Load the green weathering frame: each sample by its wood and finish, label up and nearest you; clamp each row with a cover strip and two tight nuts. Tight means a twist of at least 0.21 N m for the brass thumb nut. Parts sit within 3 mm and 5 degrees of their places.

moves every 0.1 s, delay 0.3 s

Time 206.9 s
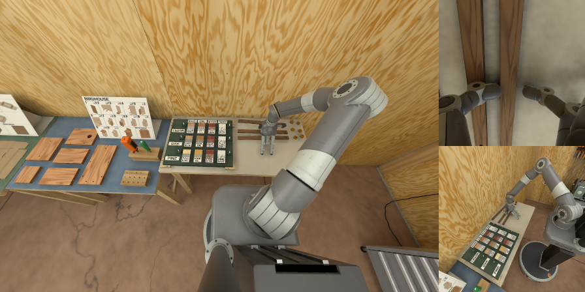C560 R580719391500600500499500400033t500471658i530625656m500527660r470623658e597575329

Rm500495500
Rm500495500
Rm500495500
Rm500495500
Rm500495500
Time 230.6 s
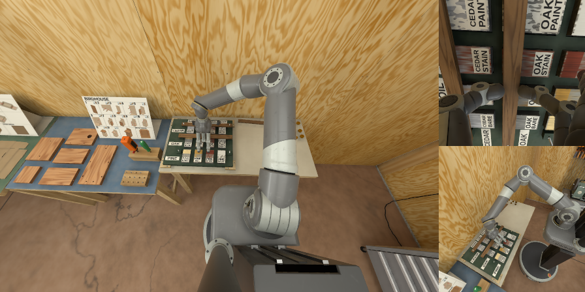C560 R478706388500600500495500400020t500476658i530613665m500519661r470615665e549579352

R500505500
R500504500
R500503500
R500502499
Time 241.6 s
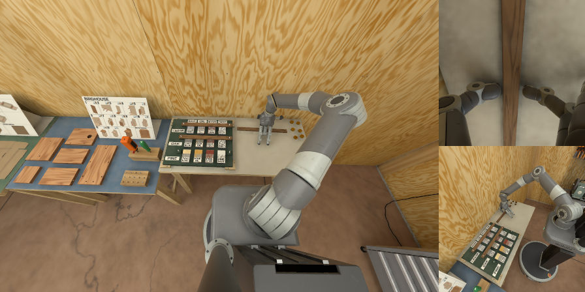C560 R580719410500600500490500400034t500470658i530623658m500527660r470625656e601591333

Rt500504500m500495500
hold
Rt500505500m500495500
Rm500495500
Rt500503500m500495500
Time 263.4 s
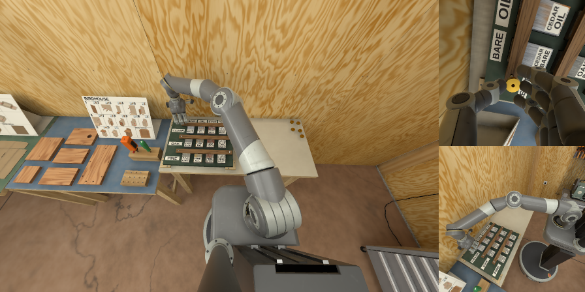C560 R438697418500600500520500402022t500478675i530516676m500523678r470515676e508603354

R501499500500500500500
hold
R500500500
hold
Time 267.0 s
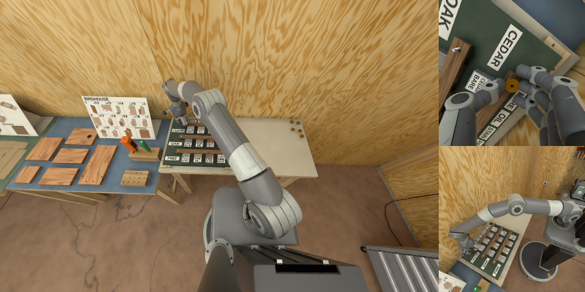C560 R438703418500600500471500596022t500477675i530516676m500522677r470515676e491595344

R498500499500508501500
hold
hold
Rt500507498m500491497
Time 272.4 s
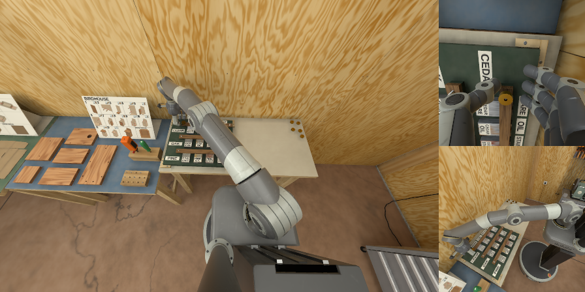C560 R428703419500600499505501600036t500470676i530528678m500528678r470528678e485609342

R530499492
R535500495r500493499
R535500497r500491498
R536501499m500492498r500497499
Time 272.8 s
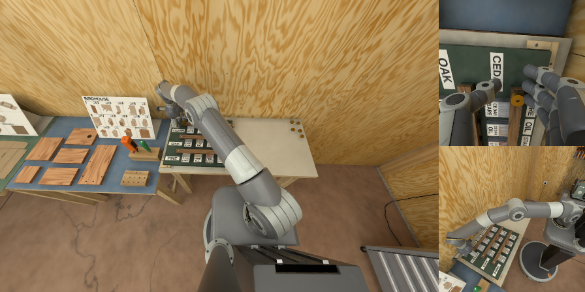C560 R435703414500600501504499600040t500470676i530528678m500533679r470532679e488594342

R530500506m500490498r500499500
R521501512i500493499m500496499r500501500
R498500518i500493499m500499500
R484500518i500498500m500501500r500501500
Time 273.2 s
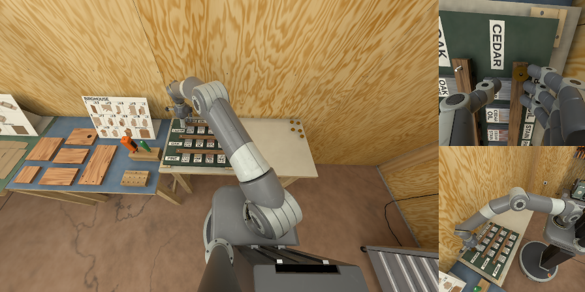C560 R449703416500600500504500600035t500469676i530531678m500527678r470527678e495585344

R488501509
hold
hold
hold
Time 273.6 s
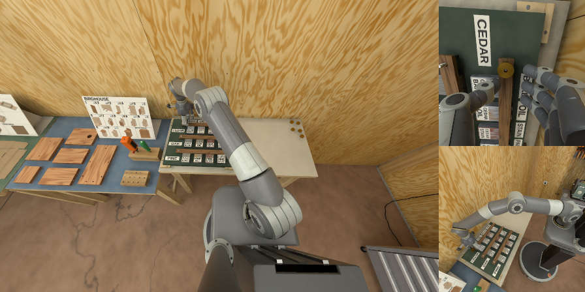C560 R445704421500600499504501600035t500469676i530527678m500527678r470528678e494594345

hold
R486500502
R474499502
R468501500
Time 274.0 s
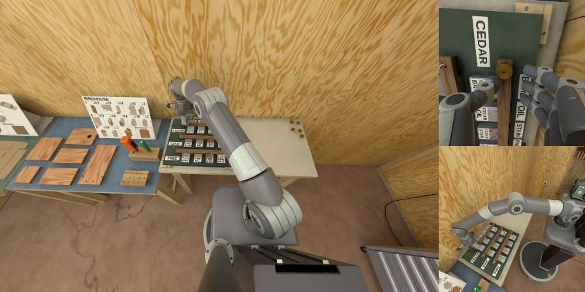C560 R445703421500600500505500600035t500469676i530527678m500528678r470528678e494594346

R465500500t500505499
R470501493t500507498
R477501485t500503499
R495499485t500501500
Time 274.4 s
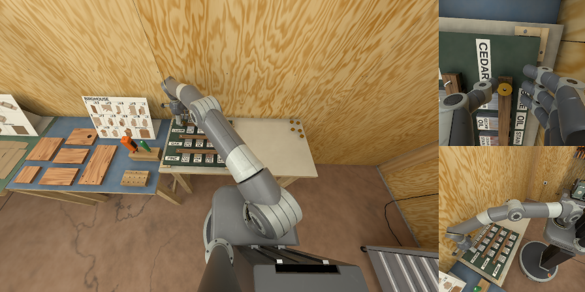C560 R433703422500600500504500600038t500467676i530527678m500528678r470528678e487607344

R513499487
R528499490
R541500492
R546500497r500493499
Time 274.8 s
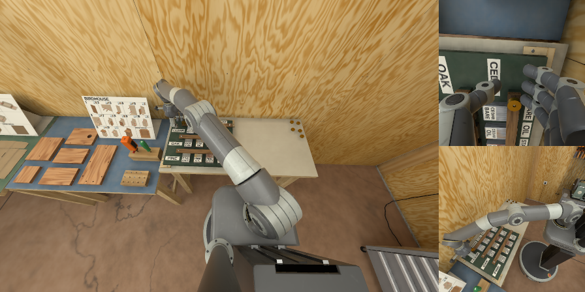C560 R431703415500600500504500600035t500470676i530527678m500528678r470533679e485600342

R544500505r500497500
R528499512m500494499r500499500
R503501517m500498500
R481500518
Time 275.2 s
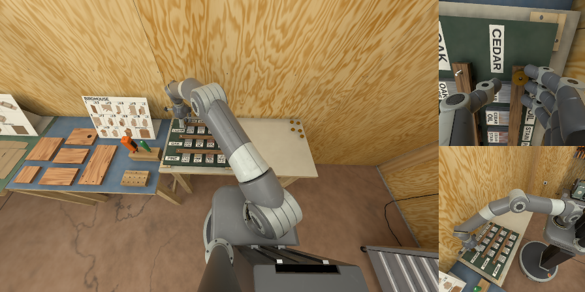C560 R446703416500600501504499600037t500470676i530532679m500530678r470528678e494586343

R471501511
R470500504
R467499500
R467500499t500506499
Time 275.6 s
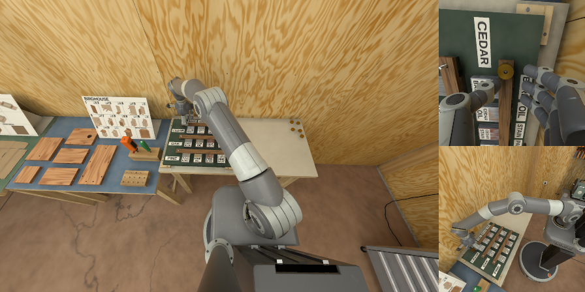C560 R440703422500600499505501600039t500466677i530528678m500528678r470528678e492597345

R471502491t500506499
R481500485t500502500
R499499484
R516499486
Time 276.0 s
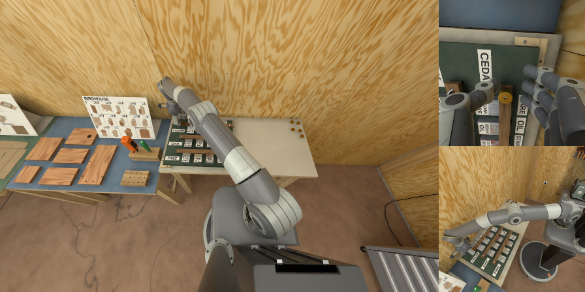C560 R429704420500600499505501600035t500470676i530528678m500528678r470528678e485609343

R528499491e519459503
R535500494
R536500496r500491498
R537501498m500493498r500496499
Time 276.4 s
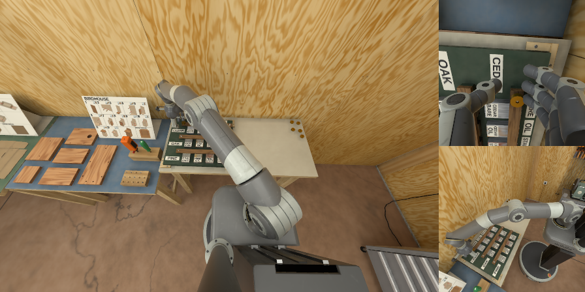C560 R434703414500600500504500600037t500470676i530528678m500531679r470533679e488595342

R531500504m500490498r500499500
R525501512
R503500517i500492498m500499500
R482500519i500497499m500501500
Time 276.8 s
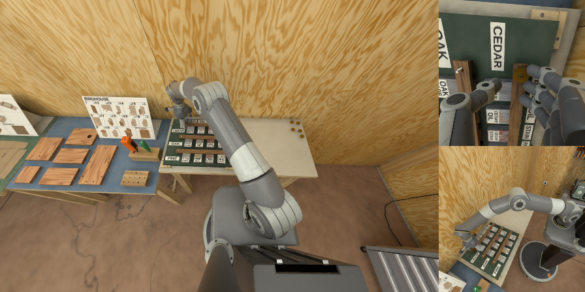C560 R447703415500600500504500600035t500470676i530534679m500528678r470527678e496586344

R471501512i500499500
R470501506i500501500
R469499501
R466499499t500506498
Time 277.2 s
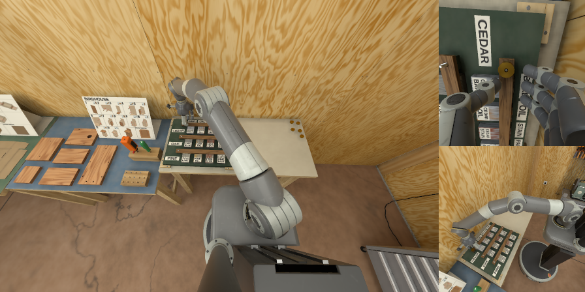C560 R443704422500600499505501600035t500469676i530527678m500527678r470528678e493597346

R469501492
R478501486
R497499484t500501500
R513499485t500499500
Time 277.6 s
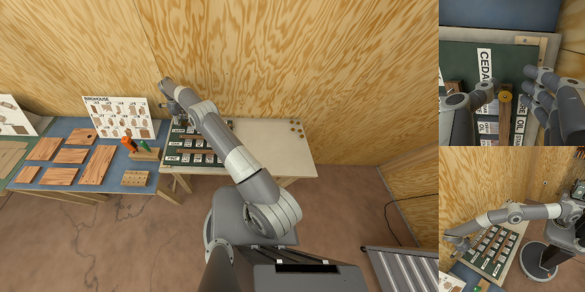C560 R429704420500600499504501600035t500470676i530528678m500528678r470528678e485609343

R526499491t500499500
R534500494
R536500496r500491498
R536500497
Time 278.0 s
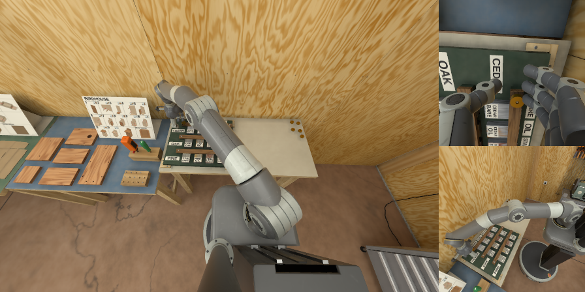C560 R432704415500600500504500600035t500470676i530528678m500528678r470535680e487596342

R532500502m500490498r500499499
R527500510i500495499m500495499r500501500
R509501516i500491499m500499500
R486500520i500496499
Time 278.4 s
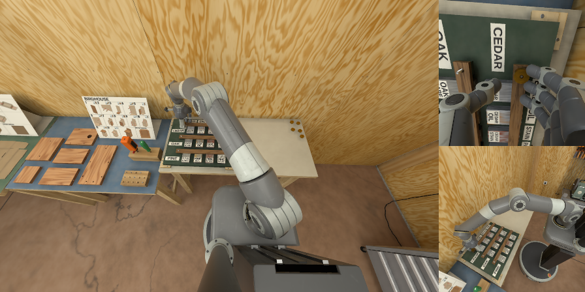C560 R446703415499600501504500600036t500469676i530535679m500529678r470527678e495586343

R472501507i500499500
R470501492
R481499490
Ri500501500
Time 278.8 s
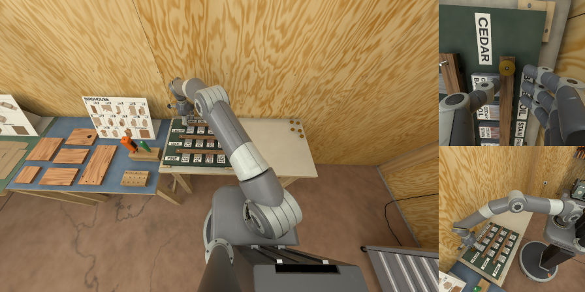C560 R441704419500600499505501600035t500469676i530527678m500528678r470528678e493594345

hold
hold
R501499500500494500500
R501499500500486500500
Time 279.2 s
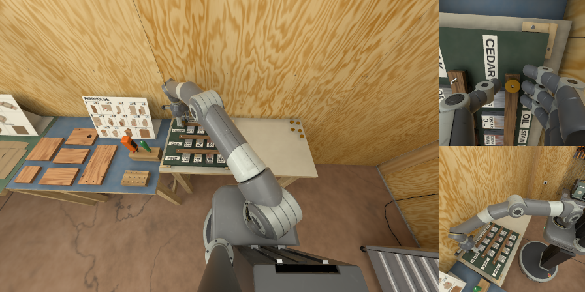C560 R438704418500600500505500600035t500469676i530528678m500528678r470528678e490595344

R501499500500476500500
R501500500501467500500
R502501499502463501500
R502501498504464502500
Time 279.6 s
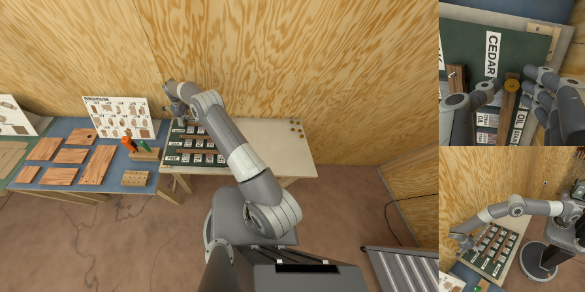C560 R438703418500600500484500599035t500469676i530528678m500528678r470528678e491595344

R502500498505471503500
R502501498504481504500
R501501499502490503500
R500500500
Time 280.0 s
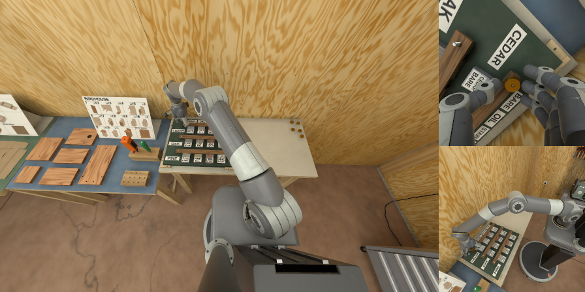C560 R439704418497600505437494577035t500469676i530528678m500528678r470528678e495590345

hold
hold
Rt500503500i500496500m500496500r500497500
Rt500504500i500495500m500495500r500496500
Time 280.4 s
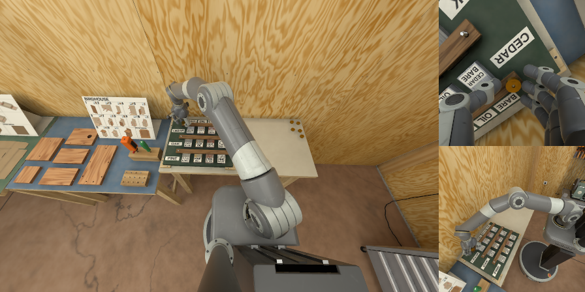C560 R439704418494600506430491571035t500469676i530528678m500528678r470528678e498588346

Rt500504500m500495500r500496500
Rt500504500i500495500m500501500r500496500
Rt500504500i500495500r500496500
Rt500504500m500501499r500496500
Rt500504500i500495500r500496500
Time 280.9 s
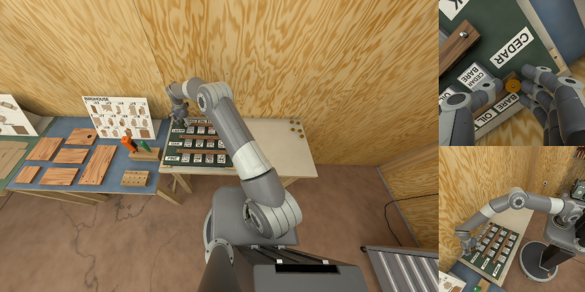C560 R439704418494600506430491571029t500473675i530524678m500525678r470524678e498588346

Rt500499500i500495500m500499500r500496500
Ri500495500m500500501r500496500
Ri500495500m500500501r500496500
Ri500495500m500500499r500496500
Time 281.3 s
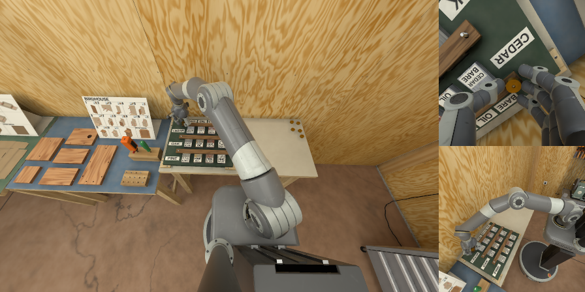C560 R439704417494600506430491571028t500476676i530518678m500527678r470520678e498588346

Ri500495500m500500499r500496500
Ri500495500r500496500
Ri500495500r500496500
Rr500496500
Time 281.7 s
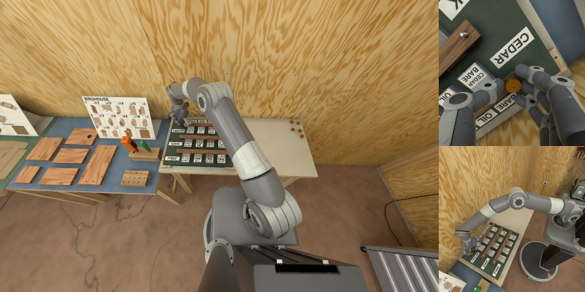C560 R439704418494600506430491571029t500474676i530512678m500527678r470515678e498588346

Rr500496500
Rr500496500
Rt500503500i500498500m500499500r500499500
Rt500511497i500494498m500494499r500496498
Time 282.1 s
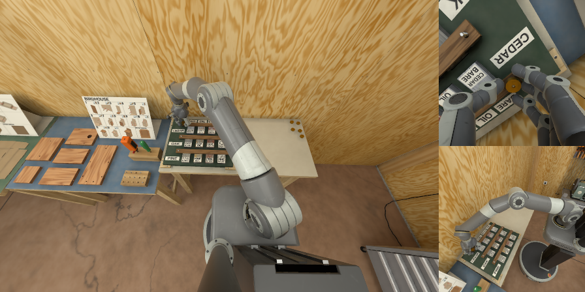C560 R439704418494600506430491571030t500474676i530507678m500527678r470509678e498588346

Rt500504500i500499500m500496500r500498500
Rt500503499i500499500m500499500r500499500
Rt500511496i500496498m500494498r500496498
Rt500521491i500490495m500489496r500491495
Rt500524489i500489494m500487496r500489495
R500499502501501500500i500493496
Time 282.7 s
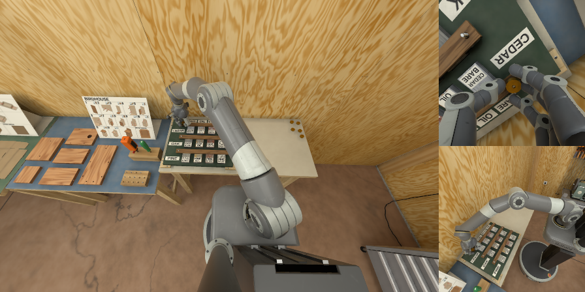C560 R439704417494600506431491571026t500477676i530504677m500526678r470506677e498588346

R501499503501506500500i500497499r500497499
R501499504501511500500t500520491i500498500m500485496r500498500
R500499503501517500500i500498500
R500499503501521500500m500484496r500498500
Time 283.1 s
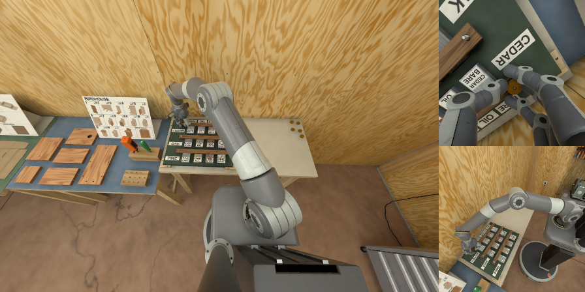C560 R439704417494600506432492573022t500482674i530494672m500527678r470496672e497588345

R501499504501523500500i500498500m500483495e495500497
R501499504500523500500m500482495r500498500
R501499504500522500500t500518492
R501499504501521499500
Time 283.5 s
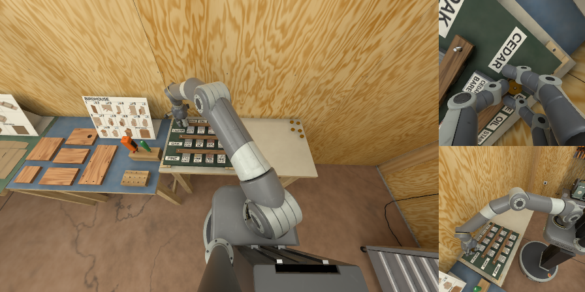C560 R438704417496600507454491588020t500484673i530492672m500527678r470495673e494587344

R501499503501520499500
R500499503500520500500m500482494
R500499504500519500500i500499500m500481494
R500499504501519500500
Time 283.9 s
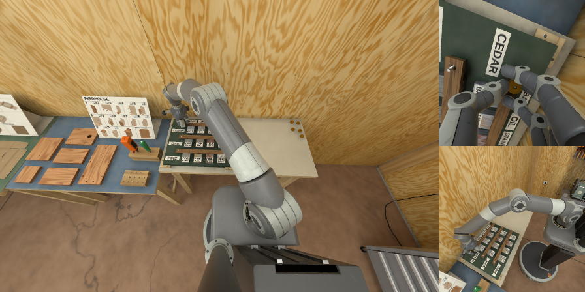C560 R438704417499600508488492599020t500484673i530491672m500527678r470493673e491587342

R500499504501518500500
R500499504501518500500
R501499504500517500500
R501499504500516500500
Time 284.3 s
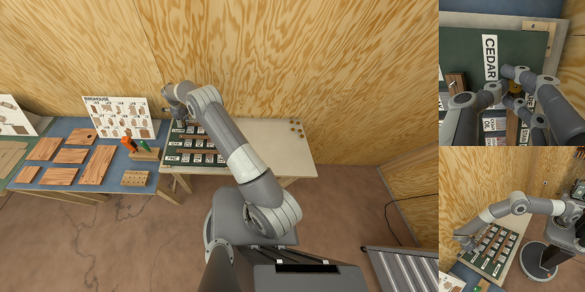C560 R438704417501600508513492599020t500484673i530490672m500527678r470493673e488589341

R501499504501516500500
R501499503501515500500
R501499503500510500500
hold
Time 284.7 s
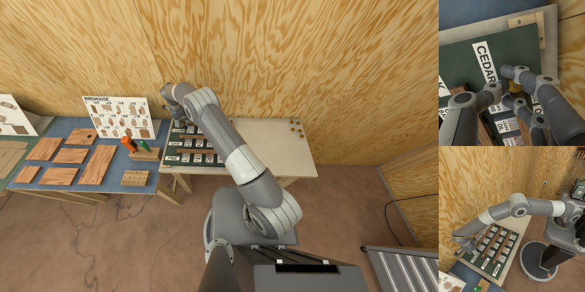C560 R438704417503600508536492593020t500484673i530490672m500527678r470493673e486590339

hold
R501499503501506500500
R501499504501512500500
R501499504500516500500
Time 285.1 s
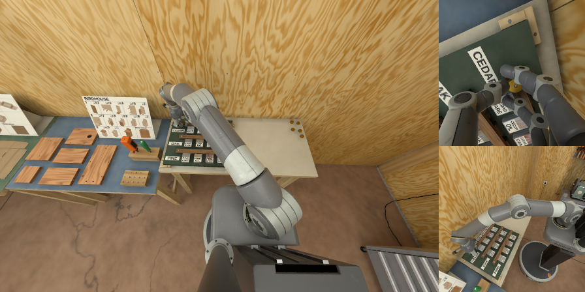C560 R438704417504600507546492588020t500484673i530490672m500527679r470493673e485591339

R501499504500517500500
R501499504501517500500
R502499504501516500500
R502500504500511500500
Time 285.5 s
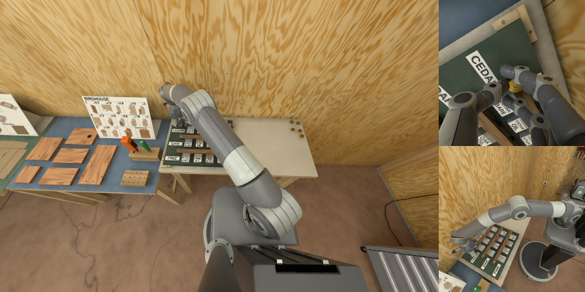C560 R437704417505600506563492578021t500484673i530490672m500528679r470493673e484593339

R501500504
hold
hold
R501500505501506500500
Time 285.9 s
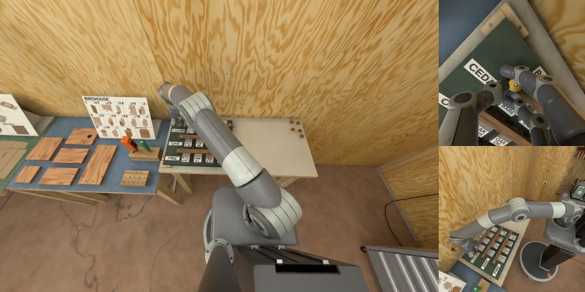C560 R437704417506600505573492568021t500484674i530490672m500528679r470493673e482594338

R500500505501512500500t500517493m500479493
R500499506500515500500
R500499506500517500500
R501500507501517500500
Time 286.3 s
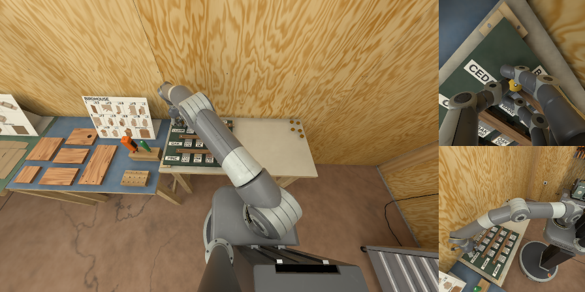C560 R437704417507600505577491563020t500484673i530490672m500528679r470493673e482595338

R501500506501515500500m500479493r500499500
R502499504500509500500t500518493
R503500503500504500500
Rm500478492
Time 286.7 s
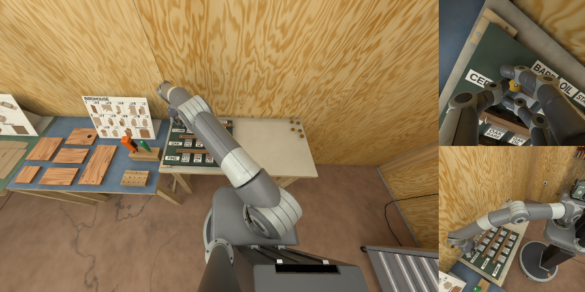C560 R437704418508600504590491543020t500484674i530490672m500527679r470493673e481598338

Rt500518492r500499500
R501500500500500500500
hold
hold
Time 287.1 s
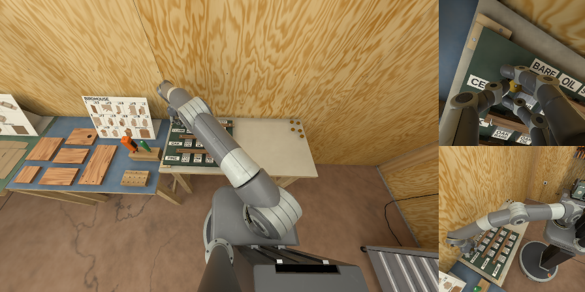C560 R437704418508600503592492538020t500485674i530490672m500528679r470492673e481599338

R501500501
R500500500
hold
hold
hold
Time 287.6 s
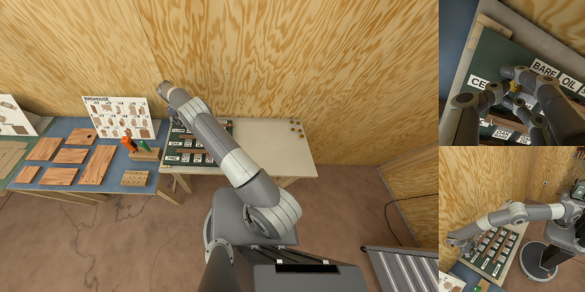C560 R436704417508600503592492538020t500486674i530490672m500529679r470492673e480599338

Rt500515493m500480494
R502500501t500507497m500489497
R504499503t500499500m500500501
Rt500498500i500502500m500502500r500502500
Rt500498500i500504501m500503500r500504501
Rt500498499i500505500m500504499r500505500
Rt500492500i500516503m500508500r500516503
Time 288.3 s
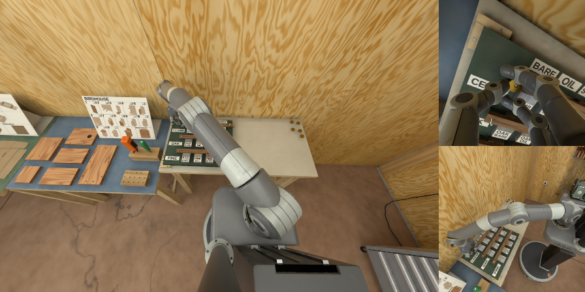C560 R437704418508600503592492538023t500483675i530490672m500529679r470492673e481599338

Rt500485500i500530504m500510499r500528503
Rt500483501i500528505m500505500r500525504
R500500500t500492501i500520503m500500499r500520503
Rt500500501i500511502m500495500r500511502
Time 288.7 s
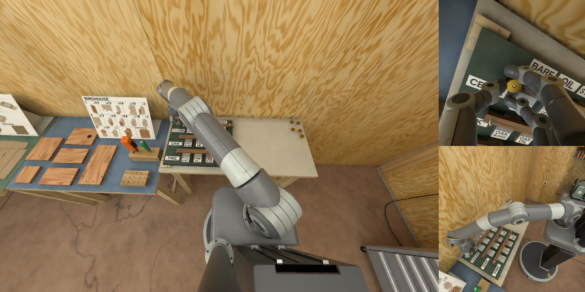C560 R437704418508600503592492538042t500473675i530511676m500538679r470512675e481599338

Ri500506501m500493500r500507501
Rm500493500
R500496500i500502500m500493500
R501492500
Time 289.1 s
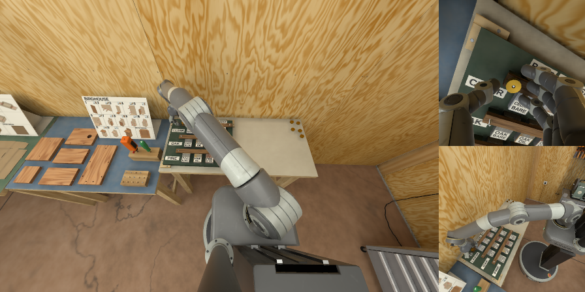C560 R437704418508600503592492538043t500468676i530526678m500535678r470526678e481599338

R507487499500497500500
R517485498500492500500
R530486497499488500500
R544491495498485500500
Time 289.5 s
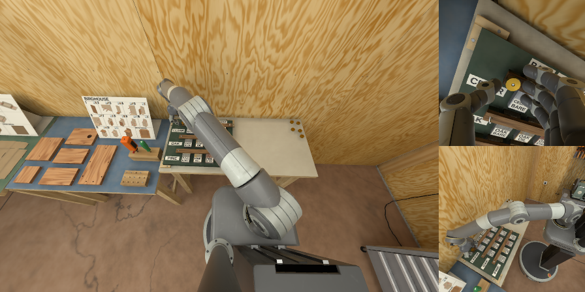C560 R438701418508600503592492539035t500470676i530528678m500528678r470528678e482595338

R551495495498483500500
R554498495498482499500
R555499494498482499500
R554500494498482500500
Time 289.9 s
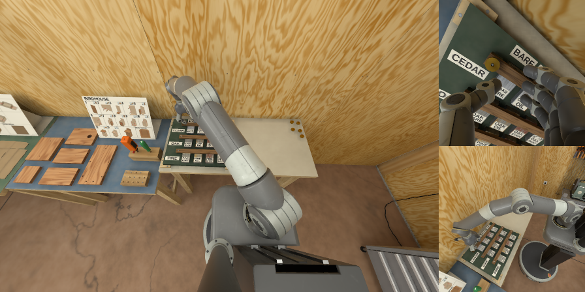C560 R459697416507600503578493562035t500470676i530528678m500528678r470528678e490579338

R555499495499483500500
R555499494498483500500
R555500494498482500500
R554500495498483500500
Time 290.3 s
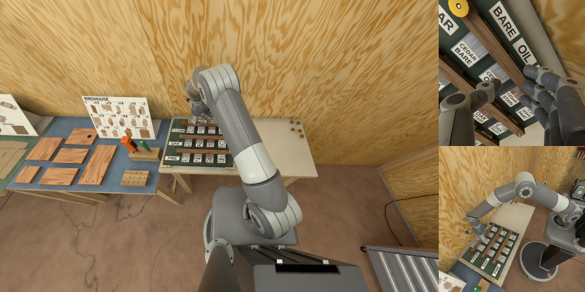C560 R480697413506600503561494579035t500470676i530528678m500528678r470528678e504567338

R555500495498483499500
R554500495499482500500
R554500494499483500500
R555499494498483500500
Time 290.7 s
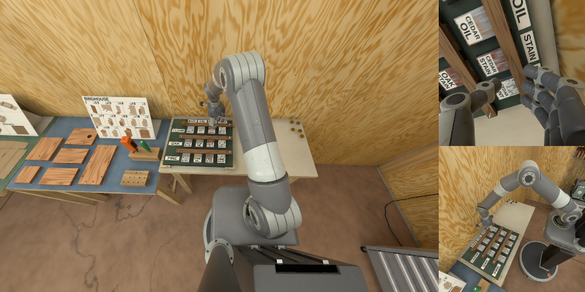C560 R504697411506600503538495593035t500470676i530528678m500528678r470528678e519560339

R555500495498482500500
R555500495499483500500
R554500495499483500500
R554500494498482500500
